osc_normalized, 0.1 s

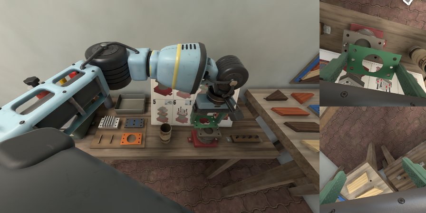R 387 -410 1055, 1 1 -100, 0 100 1, 110. L 510 -23 927, 0 0 -100, -42 91 0, 93. Base. Head 24 47. Camera 193 32 1294, 62 28 -73, 41 -91 0

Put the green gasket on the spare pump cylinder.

[0.000, 0.000, 0.000, 0.000, 0.000, 0.000, -1.00, 0.012, -0.045, -0.029, -0.007, 0.004, 0.001, -0.61, 0.000, 0.000, 0.000, 0.000, 0.000]
